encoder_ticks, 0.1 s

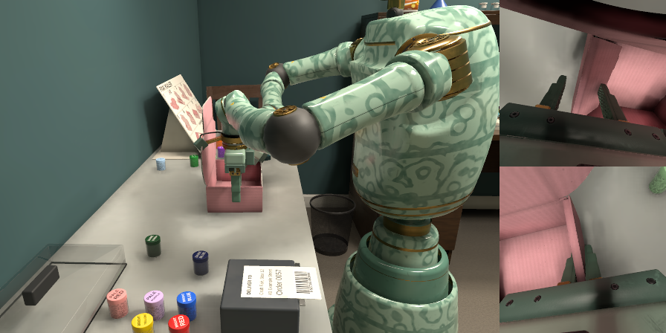R joints 87 32 -108 118 60 -92 125, 490 -107 802, 54 1 -84, 3 -100 1, 9. L joints 81 30 -84 103 107 -107 108, 471 100 835, 0 -3 -100, 3 -100 3, 54. Torso joints 265. Base. Camera 396 953 1207, 5 -94 -33, -100 -4 -1
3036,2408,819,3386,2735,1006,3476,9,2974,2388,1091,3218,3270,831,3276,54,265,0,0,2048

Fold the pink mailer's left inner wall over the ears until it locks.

3026,2403,815,3379,2716,1006,3485,0,2957,2393,1072,3258,3157,841,3312,54,265,0,0,2048
